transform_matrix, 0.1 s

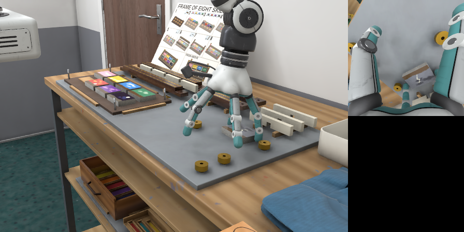R 501 -270 42, -18 2 -98, 98 -9 -18, 158, tips 0 -88 147, 113 -37 129, 52 71 147, -52 71 147, -109 -35 133. Base. Camera -13 -855 369, 51 78 -36, 83 -55 0
matrix: 0.097 0.980 -0.175 0.501 0.995 -0.095 0.020 -0.270 0.003 -0.176 -0.984 0.042; gripper: 0.158; thumb: 0.000 -0.088 0.147; index: 0.113 -0.037 0.129; middle: 0.052 0.071 0.147; ring: -0.052 0.071 0.147; little: -0.109 -0.035 0.133
base: 0.000 0.000 0.000

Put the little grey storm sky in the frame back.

matrix: 0.097 0.980 -0.175 0.500 0.995 -0.095 0.020 -0.269 0.003 -0.176 -0.984 0.046; thumb: 0.000 -0.087 0.147; ring: -0.051 0.071 0.146; little: -0.113 -0.037 0.129
